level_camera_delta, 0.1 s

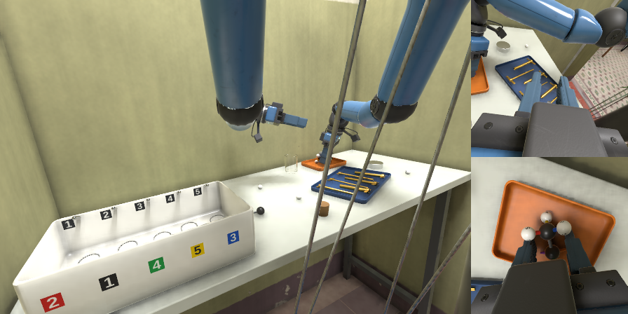R 371 294 948, -24 96 16, 59 1 81, 44. L 218 101 756, 94 29 -19, -13 -21 -97, 27. Base. Camera 322, -2 26 97, 100 8 0

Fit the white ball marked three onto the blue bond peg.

R502493499 L500500500 B500500500
